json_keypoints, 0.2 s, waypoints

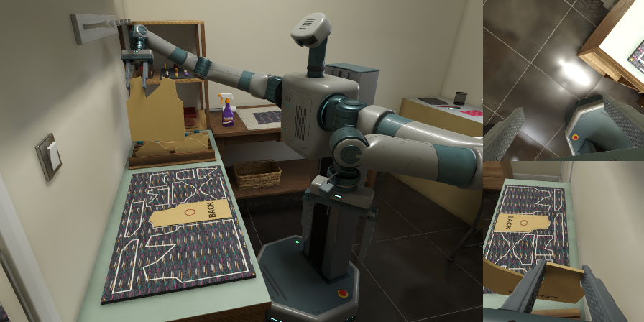R 669 -422 412, 22 61 -76, 94 -34 0, 57. L 334 511 173, 0 0 -100, 57 -82 0, 128. Base. Camera 760 949 679, -35 -83 -44, -92 39 -1
{"right": {"points": [642.0, -495.5, 503.5, 632.8, -409.0, 412.4, 704.9, -435.2, 412.6]}, "left": {"points": [333.5, 511.3, 293.2, 376.0, 450.6, 173.3, 291.4, 572.0, 173.2]}, "base": [0.0, 0.0, 0.000]}

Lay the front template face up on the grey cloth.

{"right": {"points": [612.8, -420.7, 495.9, 620.7, -336.1, 404.8, 679.2, -368.5, 404.3]}, "left": {"points": [333.6, 511.5, 293.2, 376.1, 450.6, 173.3, 291.5, 572.1, 173.0]}}
